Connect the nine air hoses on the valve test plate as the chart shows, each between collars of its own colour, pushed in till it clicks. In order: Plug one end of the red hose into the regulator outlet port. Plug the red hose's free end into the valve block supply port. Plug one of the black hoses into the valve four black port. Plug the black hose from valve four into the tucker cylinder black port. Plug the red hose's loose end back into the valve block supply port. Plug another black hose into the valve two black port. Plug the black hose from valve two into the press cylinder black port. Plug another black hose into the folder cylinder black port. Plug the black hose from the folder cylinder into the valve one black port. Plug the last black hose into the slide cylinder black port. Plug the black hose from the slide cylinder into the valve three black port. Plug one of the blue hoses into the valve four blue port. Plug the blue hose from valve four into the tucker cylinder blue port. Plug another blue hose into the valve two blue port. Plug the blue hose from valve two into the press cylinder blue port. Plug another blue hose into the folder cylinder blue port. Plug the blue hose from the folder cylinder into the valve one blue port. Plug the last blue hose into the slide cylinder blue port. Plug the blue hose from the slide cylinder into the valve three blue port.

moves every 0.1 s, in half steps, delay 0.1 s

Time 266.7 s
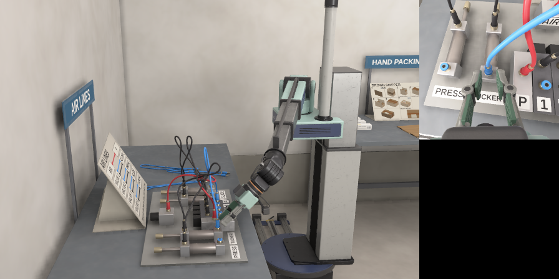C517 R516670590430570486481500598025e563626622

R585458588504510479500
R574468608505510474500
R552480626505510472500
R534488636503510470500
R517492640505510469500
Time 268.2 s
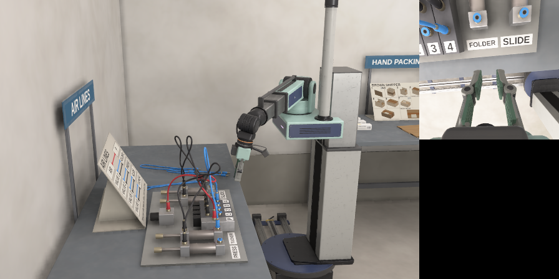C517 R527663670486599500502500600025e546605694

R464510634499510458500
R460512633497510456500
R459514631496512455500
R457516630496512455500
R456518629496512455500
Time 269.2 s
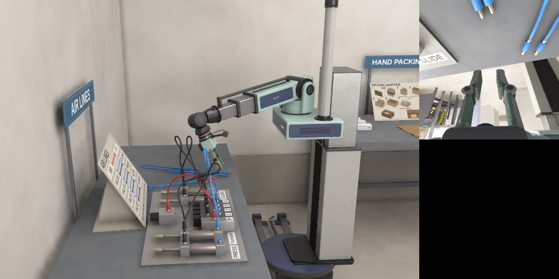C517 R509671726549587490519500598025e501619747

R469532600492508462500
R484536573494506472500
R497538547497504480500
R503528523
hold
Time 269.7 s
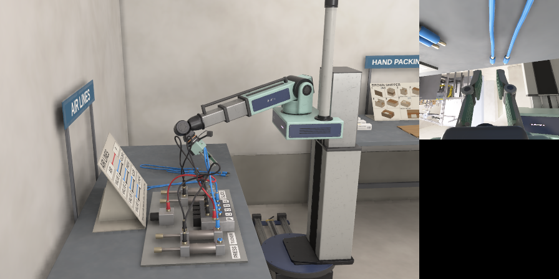C517 R504678744567572483524501597025e489632762

hold
hold
R520508497500500500495
R538516492500500497500
R555522488
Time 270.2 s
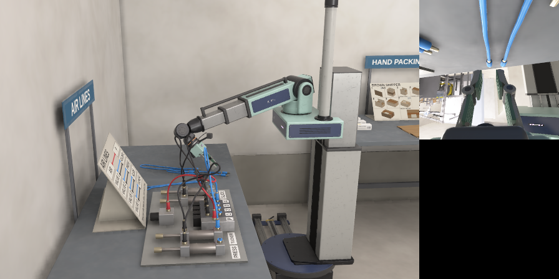C517 R507680744568572483524500597020e491633762

R556522487
R541520492499500499500
R521518495
R504520498
R500522500
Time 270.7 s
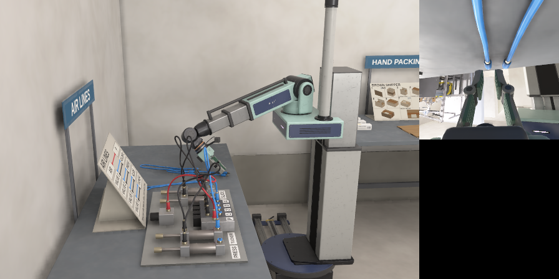C517 R515685742569571483524500597020e498637761

R500520500
R500516500
R500510500
hold
hold
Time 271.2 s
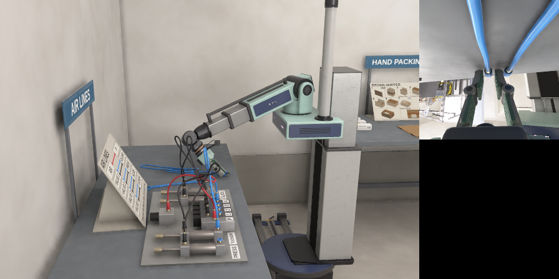C517 R515688742569571483524500597020e498640761

R500500500500500500480
hold
hold
hold
hold
hold
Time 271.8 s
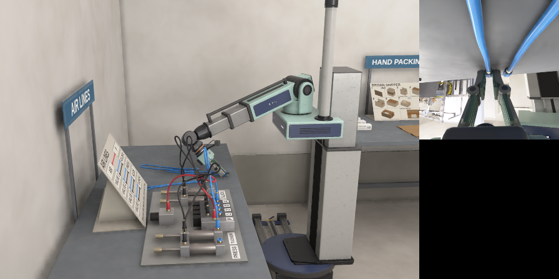C517 R515688742569571483524500597011e498640761

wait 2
R500472500501500501500
R500444500
R500406500503500508500
R501386501505500515500
R501372501505500527500
R500368503508498535500
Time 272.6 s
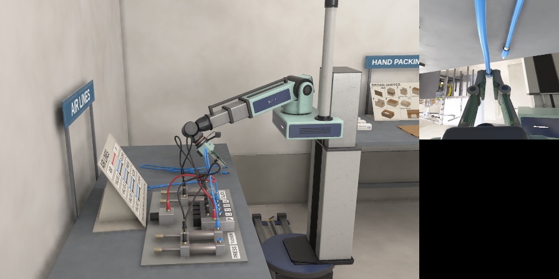C517 R514672742564575484524500597011e502621760

R497368506510494539500
R495368509510490539500
R492372509508488541500
R490378510508486541500
R490386510508486544500
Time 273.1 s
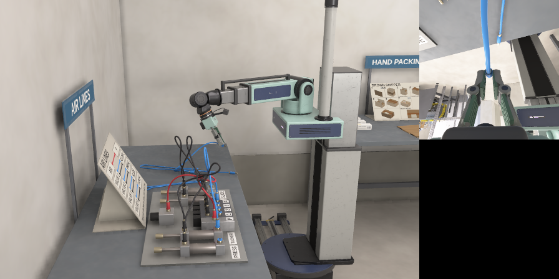C517 R513641744537592493518500598011e514590759

R490390510507486545500
R490394510507488545500
R490394510504488545500
R489394509504488545500
R489390509504486545500
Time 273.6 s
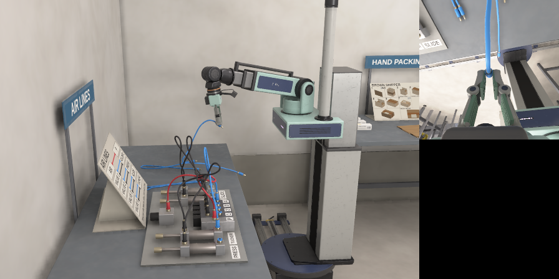C517 R511618746506600499508501600011e529568759

R488384510504486545500
R488378510503486544500
R489372509501488542500
R490366507501488540500
R492364506501490534500
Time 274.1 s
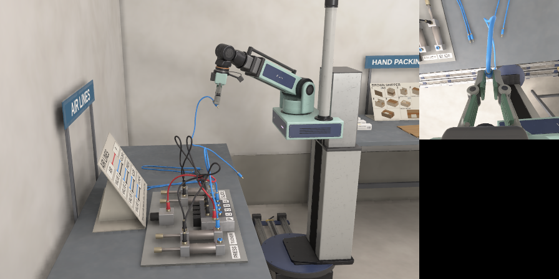C517 R509595748478597499500501600011e542549760

R493366504501492528500
R494374503501494520500
R496384502499496513500
R496406502
R497428500500500503500
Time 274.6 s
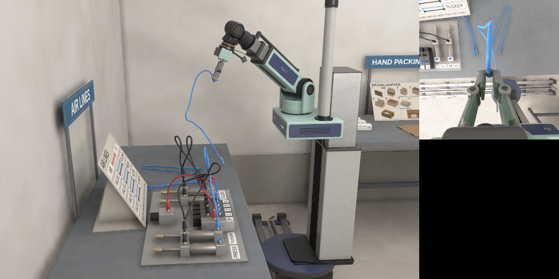C517 R508568749462592497495500600011e546529761

R497458500
hold
hold
hold
hold
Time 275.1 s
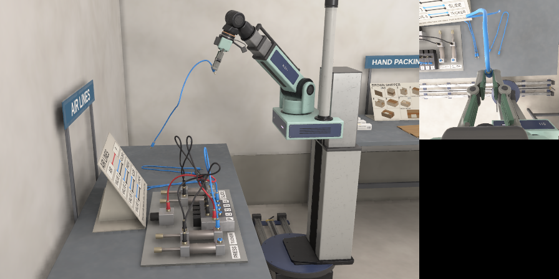C517 R508561749461592498495500600011e546524761

hold
hold
hold
hold
hold
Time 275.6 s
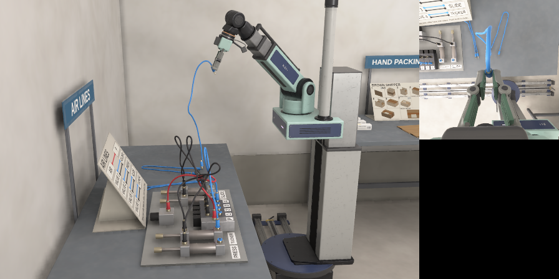C517 R508561749461592498495500600011e546524761

hold
hold
hold
hold
hold
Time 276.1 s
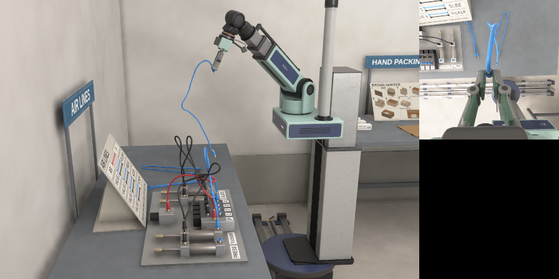C517 R508561749461592498495500600011e546524761

hold
hold
hold
hold
hold
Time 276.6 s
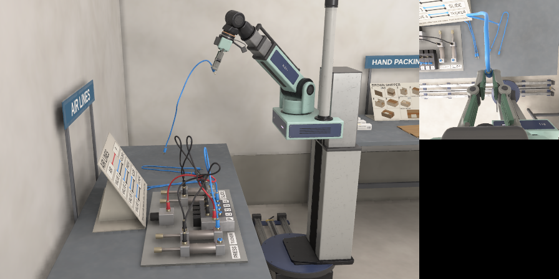C517 R508561749461592498495500600011e546524761

hold
hold
hold
hold
hold
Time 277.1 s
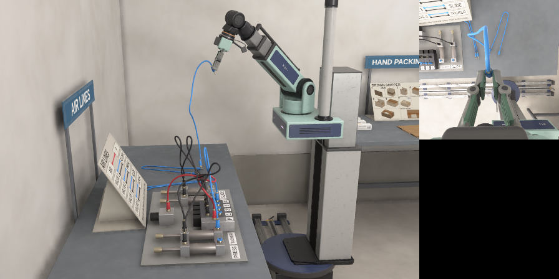C517 R508561749461592498495500600011e546524761

hold
hold
hold
hold
hold
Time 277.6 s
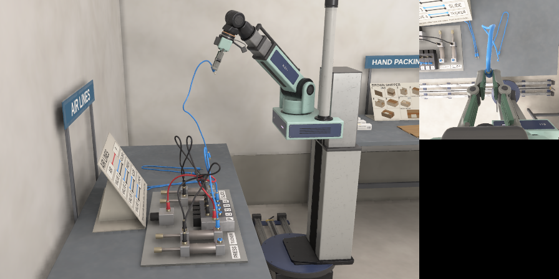C517 R508561749461592498495500600011e546524761

hold
hold
hold
hold
hold
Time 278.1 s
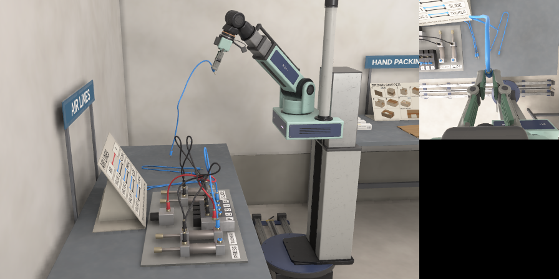C517 R508561749461592498495500600011e546524761

hold
hold
hold
hold
hold
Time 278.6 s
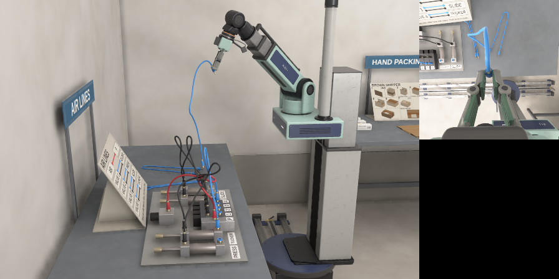C517 R508561749461592498495500600011e546524761

hold
hold
hold
hold
hold
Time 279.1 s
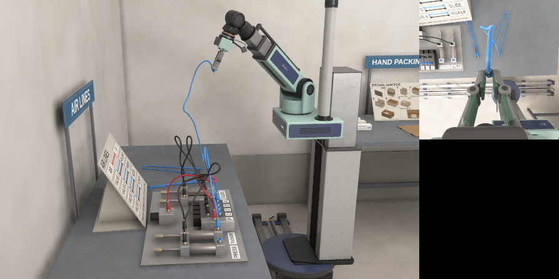C517 R508561749461592498495500600011e546524761

hold
hold
hold
hold
hold
